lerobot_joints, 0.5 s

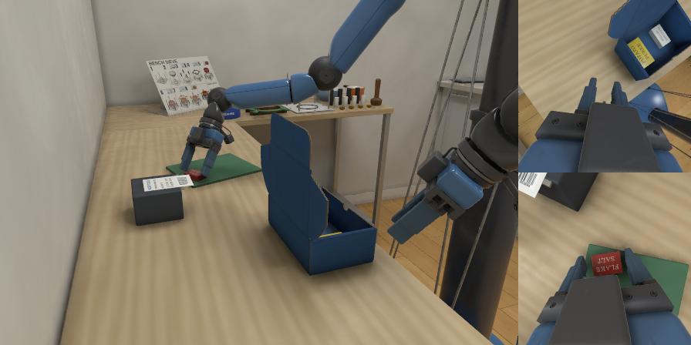R joints 33 28 55 33 -68 -70, 623 -438 39, 51 27 -82, 46 -89 0, 72. L joints 19 9 102 35 -98 -65, 538 242 151, 34 -48 -81, -82 -58 0, 30. Torso joints 818. Base. Camera 969 592 432, -45 -82 -35, -88 48 -1
{"right_j1.pos": 33.4, "right_j2.pos": 27.9, "right_j3.pos": 54.9, "right_j4.pos": 33.2, "right_j5.pos": -67.6, "right_j6.pos": -69.5, "right_grip.pos": 76, "left_j1.pos": 19.4, "left_j2.pos": 9.3, "left_j3.pos": 102.0, "left_j4.pos": 35.1, "left_j5.pos": -98.1, "left_j6.pos": -64.9, "left_grip.pos": 32, "t1.pos": 818.2, "forward.pos": 0.0, "left.pos": 0.0, "turn_left.pos": 0.0}

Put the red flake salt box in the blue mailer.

{"right_j1.pos": 33.4, "right_j2.pos": 28.4, "right_j3.pos": 52.1, "right_j4.pos": 33.6, "right_j5.pos": -65.7, "right_j6.pos": -70.9, "right_grip.pos": 73, "left_j1.pos": 19.4, "left_j2.pos": 9.3, "left_j3.pos": 102.0, "left_j4.pos": 35.0, "left_j5.pos": -98.1, "left_j6.pos": -64.9, "left_grip.pos": 32, "t1.pos": 818.2, "forward.pos": 0.1, "left.pos": -0.1, "turn_left.pos": 0.0}
